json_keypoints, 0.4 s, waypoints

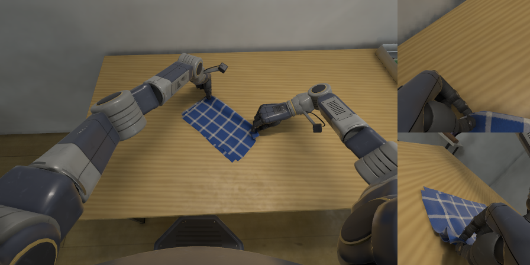R 486 -228 823, -4 34 -94, -10 93 34, 0, tips 15 46 123, 16 61 125, 6 45 63, -10 43 56, -22 42 51. L 662 -46 822, -22 -22 -95, -97 13 20, 0, tips 16 -35 125, 17 -49 125, 6 -45 63, -10 -43 56, -22 -42 51. Base. Head 0 60. Camera 101 -2 1479, 49 0 -87, 0 -100 0
{"right": {"points": [490.6, -268.4, 935.9, 487.4, -237.2, 819.6, 485.4, -218.5, 826.4], "thumb": [15.2, 46.4, 123.1], "index": [15.9, 61.0, 124.6], "middle": [6.5, 45.0, 62.9], "ring": [-10.1, 42.5, 56.4], "little": [-21.9, 41.6, 51.2]}, "left": {"points": [689.1, -20.6, 936.3, 652.6, -45.1, 824.2, 672.1, -47.7, 820.2], "thumb": [16.2, -34.6, 124.9], "index": [17.3, -48.6, 124.7], "middle": [6.4, -44.8, 63.1], "ring": [-10.0, -43.2, 56.2], "little": [-22.1, -42.0, 51.2]}, "base": [0.0, 0.0, 0.000], "head": [0.000, 1.050]}

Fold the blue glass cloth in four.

{"right": {"points": [491.8, -272.3, 936.3, 489.8, -255.7, 815.1, 485.1, -211.7, 830.3], "thumb": [15.3, 18.2, 124.0], "index": [14.8, 74.8, 125.1], "middle": [6.5, 43.9, 70.6], "ring": [-10.1, 41.0, 63.5], "little": [-21.4, 39.5, 57.4]}, "left": {"points": [689.1, -20.3, 937.6, 643.1, -43.6, 826.6, 689.7, -49.8, 818.9], "thumb": [15.2, -17.9, 124.3], "index": [14.9, -75.8, 125.3], "middle": [6.4, -44.1, 71.6], "ring": [-9.9, -40.0, 64.7], "little": [-21.4, -40.3, 55.8]}, "base": [0.1, -0.2, 0.000], "head": [-0.001, 1.051]}
